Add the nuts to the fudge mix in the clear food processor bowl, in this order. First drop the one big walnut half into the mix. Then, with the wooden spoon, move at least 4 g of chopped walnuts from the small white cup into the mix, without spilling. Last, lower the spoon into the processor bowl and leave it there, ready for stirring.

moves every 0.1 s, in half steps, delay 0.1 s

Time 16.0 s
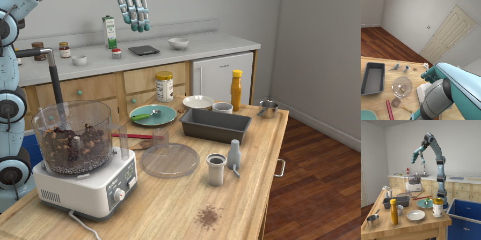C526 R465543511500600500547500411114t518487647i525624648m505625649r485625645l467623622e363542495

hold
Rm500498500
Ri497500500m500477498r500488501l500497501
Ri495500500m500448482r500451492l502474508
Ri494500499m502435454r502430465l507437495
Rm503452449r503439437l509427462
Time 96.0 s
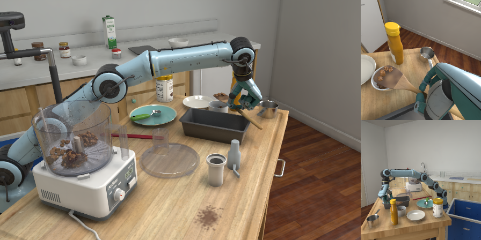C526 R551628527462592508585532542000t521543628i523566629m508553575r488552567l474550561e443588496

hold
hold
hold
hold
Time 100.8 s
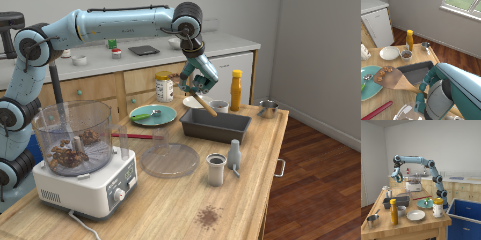C526 R505594488461591512585530543000t521543628i523566630m508553575r488552567l474550561e399553480

R430442388
R431446384
R429450384
R426456383498500500500
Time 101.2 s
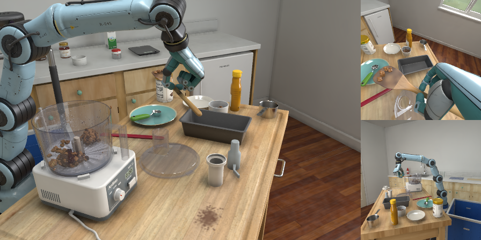C526 R492584468461591512585530543000t521543628i523566630m508553575r488552567l474550561e389549474

R423464384
R419474385496500501500
R417480385
R413490386494500500500
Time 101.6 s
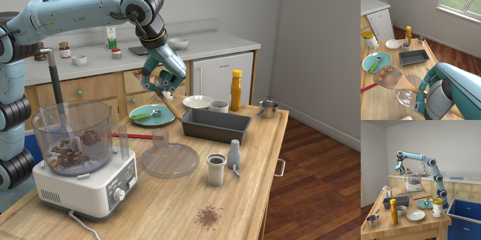C526 R481580452461592512585530542000t521543628i523566630m508553575r488552567l474550561e384547471

R409496387
R406500390494500500500
R406506390494500500500
R406506392493500498500
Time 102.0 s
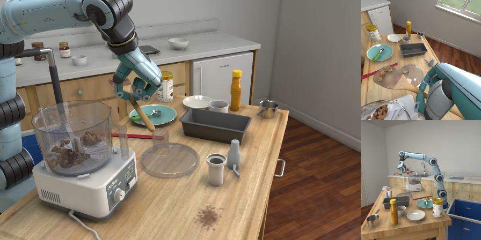C526 R464579432462592509586531541000t521543628i523566630m508553575r488552567l474550561e374545469

R404508392491500498500
R406508398486500495500
R412510407482500494500
R434510436475500490500
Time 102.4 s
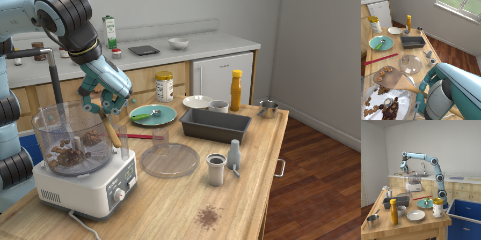C526 R451581418464593506587531540000t521543628i523566630m508553575r488552567l474550561e368544468

R460510467468498488500
R478504495463498485500
R488500509461498483500
R488494518460500481500
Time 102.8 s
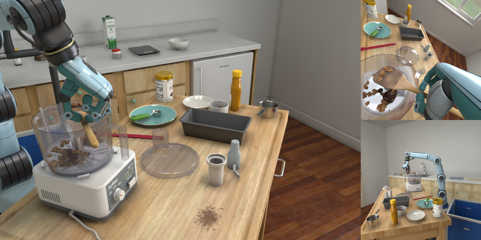C526 R444582412472595487589531534000t521543628i523566630m508553575r488552567l474550561e357542477

R489490521460500481500t502519489i503483489
R489488523460500481500
R490486525462500481500
R489484528460498481500
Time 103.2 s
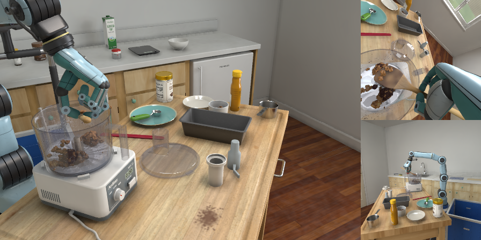C526 R443581414480593469591529528000t521543628i522566630m508553575r488552567l474550561e348541485

R486482533460498479500
R483478537458498480500
R481478540457500478500
R481478540458500480500
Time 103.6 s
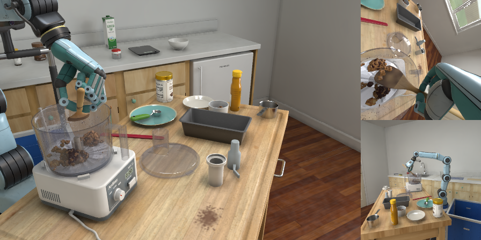C526 R441577419490584446595525521000t521543628i522566630m508553575r488552567l474550561e330542497

R483480537460500479500
R486482533464498482500
R487484528471498485500
R489488521479498489500
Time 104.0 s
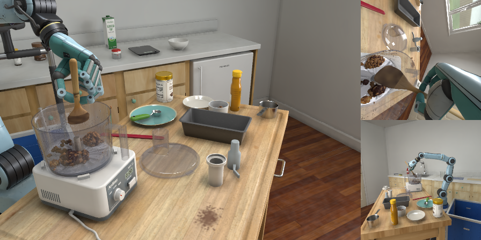C526 R439574423497573431596520517000t521543628i522566630m508553575r488552567l474550561e319545501

R492490517483500492500
hold
R499496504495500497500
hold
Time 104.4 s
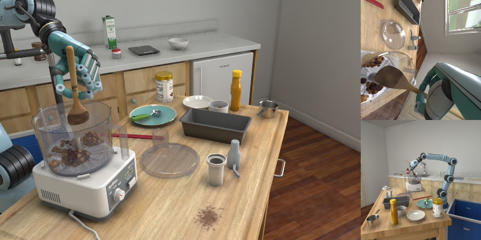C526 R438572425500566425597517516000t521543628i522566630m508553575r488552567l474550561e311547502

hold
hold
hold
hold
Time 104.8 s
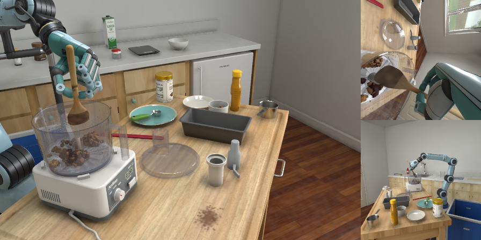C526 R438572425501566425597517516000t521543628i522566630m508553575r488552567l474550561e311547502

hold
hold
R492510494505500503500
R484522486510498506500
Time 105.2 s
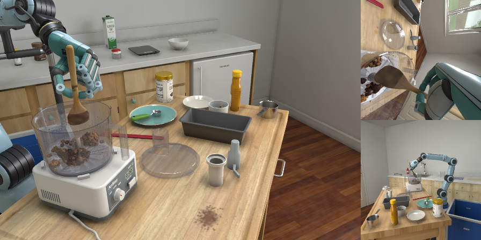C526 R438572425501566425597517516000t521543628i522566630m508553575r488552567l474550561e311547502

R474536478517498508500
R466546472521498509500
R463550470523498511500
R465552470523496511500
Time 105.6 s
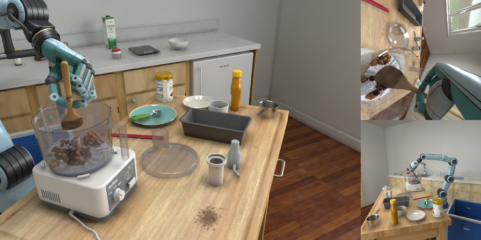C526 R434578422498573431596520518000t521543628i522566630m508553575r488552567l474550561e313547505

R473552474521496511500
R482550480519498510500
R490548486517500508500
R496544491514500507500
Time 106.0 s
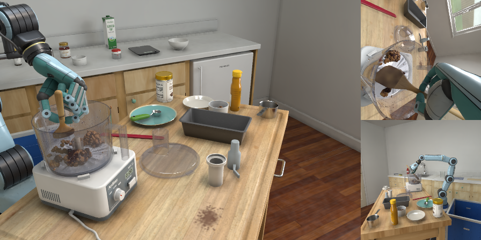C526 R429588418495581441595522523000t521543628i522566630m508553575r488552567l474550561e320546508

R499540494512500505500
R501534496509500504500
R500524498
hold
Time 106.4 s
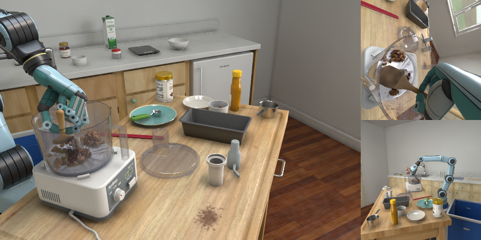C526 R429593418493584445594523524000t521543628i522566630m508553575r488552567l474550561e322546507

hold
R500500500
hold
hold
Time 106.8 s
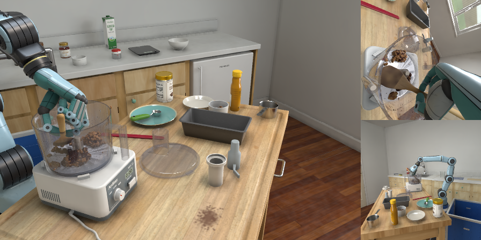C526 R429594418493584446594523524000t521543628i522566630m508553575r488552567l474550561e322546507

hold
hold
hold
hold
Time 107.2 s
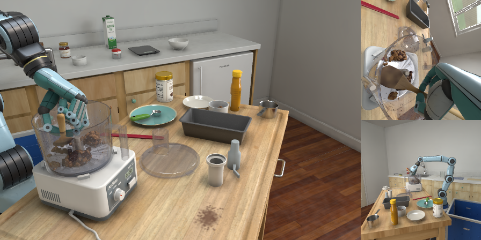C526 R429594418493584446594523524000t521543628i522566630m508553575r488552567l474550561e322545507

hold
Rt501516491i503485491
Rt500507497i501493497
Rt500499500i501500500
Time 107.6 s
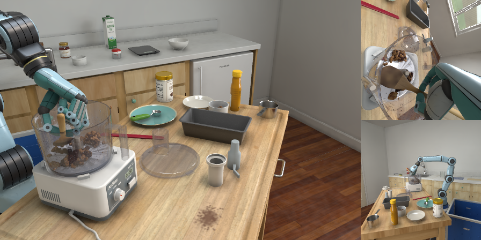C526 R429594418493584446594523524000t521543628i522566630m508553575r488552567l474550561e322545507

Ri500501500
hold
Rt500499500i499501500
Rt500497500i499502500
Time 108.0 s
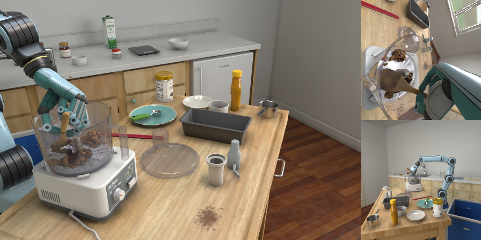C526 R429594418493584446594523524001t521541629i522567630m508553575r488552567l474550561e322545507

Rt500494499i499507499m500499503r500499502l500499502
Rt500493499i499509499m500499507r500497504l501498503
Rt500496500i499507500m500498509r500497508l501497507
Rm500499508r500499505l500499504
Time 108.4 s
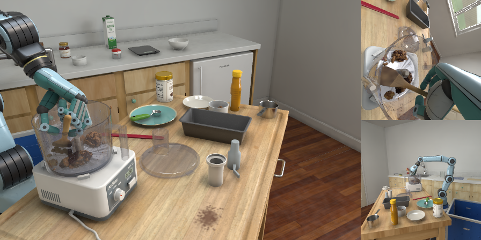C526 R429594418493584446594523524010t521535628i521575629m508552579r488549570l474548563e322545507

Rm500500506r500499503l500500504
Rm500501504r500500502l500500502
Rr500500502
Rm500500502r500500502l501500502
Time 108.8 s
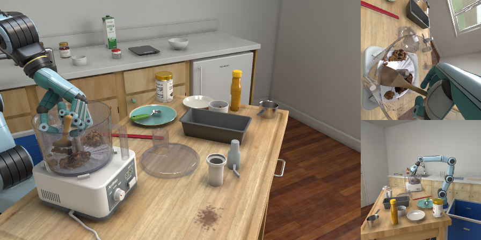C526 R429594418493584446594523524011t521535628i521577630m508552587r488548575l474547568e322545507

Rm500500501r500500502
Rr500500502l501500502
Rr500500502l500499501
Rl500499501
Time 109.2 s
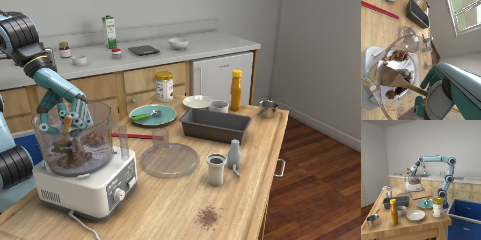C526 R429594418493584446594523524011t521535628i521577630m508551588r488548577l475547570e322545507

hold
R501494504
R502476516
R503452526
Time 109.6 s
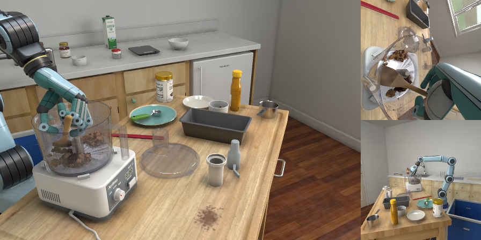C526 R429594418493584446594523524011t521535628i521577630m508551588r488548578l474546571e322545507

R505426534
R505402534
R503380528
R504366522
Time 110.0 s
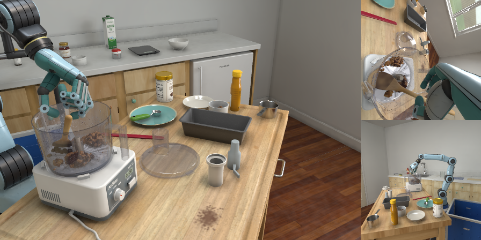C526 R430580423493584446594523524011t521535628i521577630m508551588r488548578l474546571e320545506

R502362516
R502372514
R501394512
R500424508
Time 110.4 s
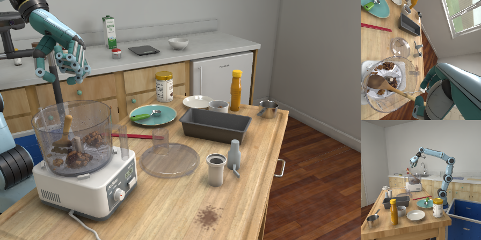C526 R430561426493584446594523524011t521535628i521577630m508551588r488548578l474546571e323544503

R501456504
hold
hold
hold
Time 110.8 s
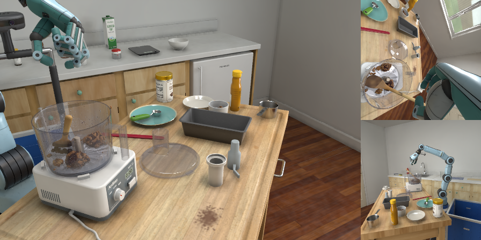C526 R430553426493584446594523524011t521535628i521577630m508551588r488548578l474546571e326543501

hold
hold
hold
hold
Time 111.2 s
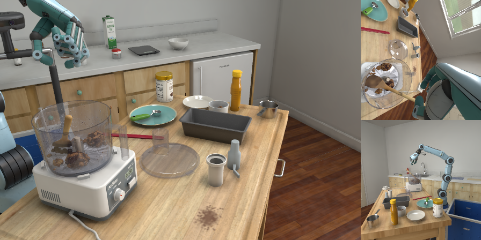C526 R430553426493584446594523524011t521535628i521577630m508551588r488548578l474546571e326543501

hold
hold
hold
hold
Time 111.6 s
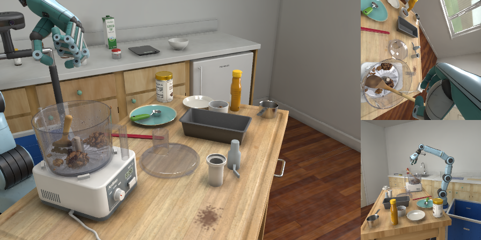C526 R430553426493584446594523524011t521535628i521577630m508551588r488548578l474546571e326543501

hold
hold
hold
hold
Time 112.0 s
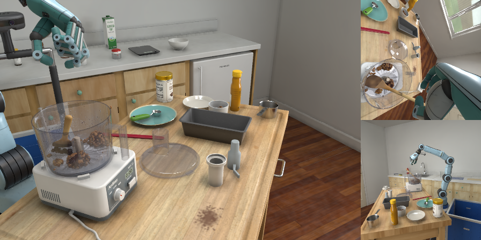C526 R430553426493584446594523524011t521535628i521577630m508551588r488548578l474546571e326543501

hold
hold
hold
hold
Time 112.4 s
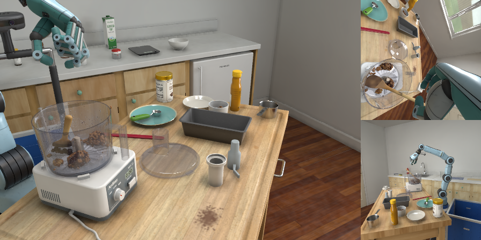C526 R430553426493584446594523524011t521535628i521577630m508551588r488548578l474546571e326543501

hold
hold
hold
hold
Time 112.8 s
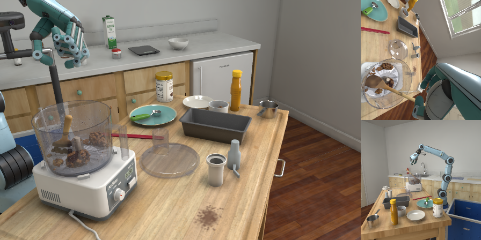C526 R430553426493584446594523524011t521535628i521577630m508551588r488548578l474546571e326543501

hold
hold
hold
hold
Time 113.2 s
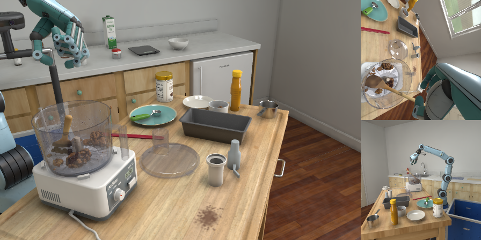C526 R430553426493584446594523524011t521535628i521577630m508551588r488548578l474546571e326543501

hold
hold
hold
hold
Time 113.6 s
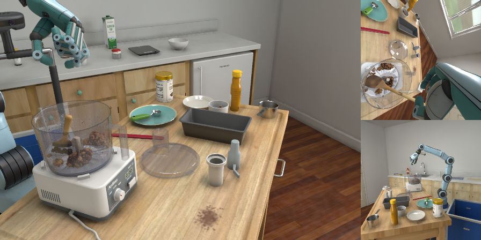C526 R430553426493584446594523524011t521535628i521577630m508551588r488548578l474546571e326543501

hold
hold
hold
hold
